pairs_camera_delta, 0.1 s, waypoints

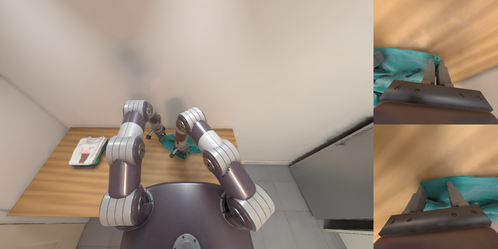R -36 215 900, 0 61 79, -89 -36 28, 56. L -194 105 938, 0 62 78, -71 -55 44, 11. Base. Head 0 52. Camera 1664, 0 -61 -79

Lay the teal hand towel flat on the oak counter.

R: position x=+0 y=+2 z=+3 rotation rx=-0.3 ry=-0.3 rz=-0.2 grip=+1 | L: position x=+0 y=+0 z=+0 grip=-6 | base forward=+1 left=+1 turn_left=+0.0 | head pan=+0.6 tilt=-0.1
